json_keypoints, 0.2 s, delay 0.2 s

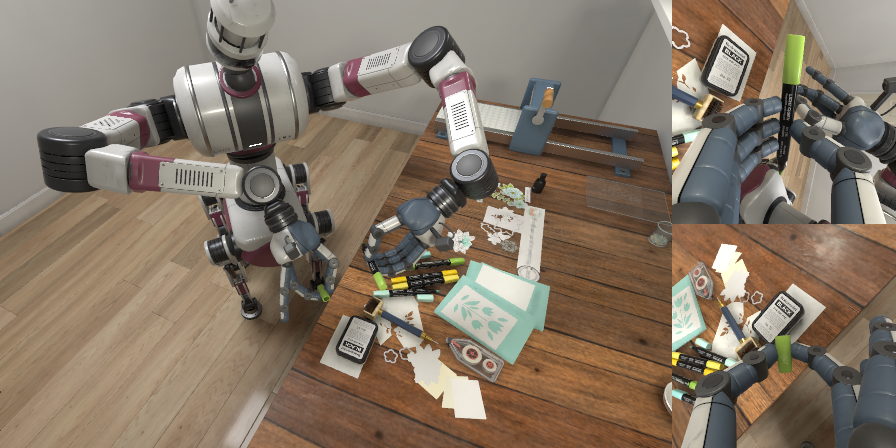R 753 30 114, 59 26 -76, 6 -96 -28, 7, tips 0 -13 143, 23 85 142, 0 12 146, -23 85 142. L 759 140 170, 5 -80 -59, -29 -58 76, 6, tips 0 14 144, 23 -10 147, 0 -10 147, -23 -10 146. Camera 1162 -71 714, -67 22 -71, 34 94 -3
{"right": {"points": [682.5, -0.8, 205.7, 752.6, 43.2, 117.7, 754.2, 16.9, 110.2], "thumb": [0.0, -13.4, 142.9], "index": [23.0, 85.0, 142.4], "middle": [0.0, 11.7, 145.7], "ring": [-23.0, 85.0, 142.4]}, "left": {"points": [753.6, 236.7, 240.8, 755.4, 132.5, 179.9, 763.2, 147.7, 159.8], "thumb": [0.0, 13.9, 143.9], "index": [23.0, -9.9, 146.8], "middle": [0.0, -10.2, 146.7], "ring": [-23.0, -10.5, 146.2]}}

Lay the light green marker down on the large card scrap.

{"right": {"points": [772.3, -17.3, 180.4, 834.4, 3.2, 79.2, 836.1, -16.7, 78.2], "thumb": [0.0, 20.1, 120.6], "index": [23.0, 84.9, 142.5], "middle": [0.0, -37.8, 103.3], "ring": [-23.0, 84.9, 142.5]}, "left": {"points": [753.4, 236.8, 241.1, 756.1, 134.4, 177.8, 762.0, 146.0, 162.6], "thumb": [0.0, -21.3, 121.7], "index": [23.0, 13.1, 134.8], "middle": [0.0, 11.3, 135.8], "ring": [-23.0, 11.2, 134.6]}}
